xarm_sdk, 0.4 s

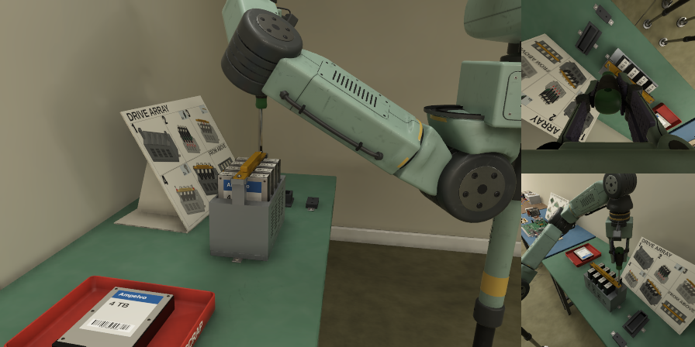R 596 -263 331, 1 -6 -100, -63 77 -6, 31. Base. Camera 406 682 385, 19 -95 -27, -98 -20 1
arm.set_servo_cartesian([596.0, -263.4, 331.5, -176.8, -1.8, -140.9])
arm.set_gripper_position(217)
base.move(0.0, 0.0, 0.0)

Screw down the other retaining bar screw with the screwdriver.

arm.set_servo_cartesian([596.1, -265.2, 329.4, -177.3, 1.6, -198.7])
arm.set_gripper_position(7)
